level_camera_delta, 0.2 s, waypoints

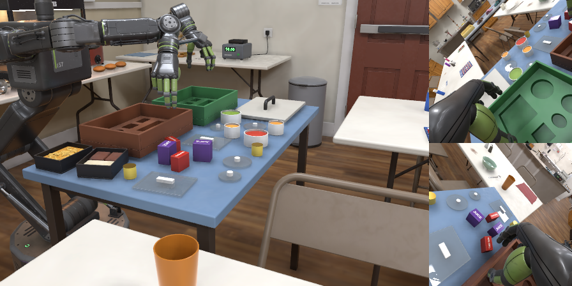R -126 275 1139, -1 100 5, -1 5 -100, 52, tips 15 14 125, 24 81 125, 6 82 125, -10 40 66, -21 39 59. L -61 236 1542, 0 100 -1, -80 1 60, 85, tips 15 3 124, 24 -97 126, 6 -97 125, -10 -40 66, -22 -39 59. Base. Camera 417, 0 34 94, 100 1 0

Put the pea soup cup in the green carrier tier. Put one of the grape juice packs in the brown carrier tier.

R502528506501500500507t500496500i500503500m500502500r500500501l500500501 L505564512500502500501t500500500i500500500m500500500r500500500l500500500 B500500500
